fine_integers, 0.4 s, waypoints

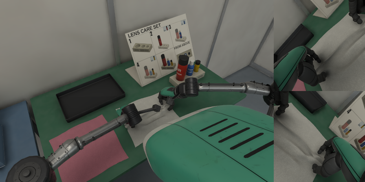R 504 -217 14, 0 1 -100, 99 13 0, 20, tips 15 22 123, 16 70 124, 6 44 68, -10 40 60, -21 40 54. L 516 -22 14, 0 0 -100, -97 26 0, 18, tips 16 -24 123, 16 -71 124, 6 -44 65, -10 -42 58, -22 -42 52. Base. Camera 84 191 707, 61 -35 -71, -53 -85 -3
50441,-21701,1417,-20730,-23508,-56,1997,1545,2205,12336,1630,7033,12431,619,4373,6762,-967,4049,6015,-2124,3996,5435,51555,-2186,1422,19171,-24886,49,1836,1571,-2413,12301,1596,-7116,12449,634,-4381,6463,-991,-4211,5755,-2192,-4154,5230,0,0,0

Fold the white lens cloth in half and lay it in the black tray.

50485,-21759,1175,-20744,-23491,-22,0,1571,3697,12090,1674,5760,12209,619,4373,6462,-965,4145,5657,-2139,4121,5120,51459,-2114,1069,19150,-24856,-70,4,1623,-3663,12119,1736,-5619,12183,634,-4481,6263,-995,-4228,5702,-2178,-4217,5104,6,-2,0
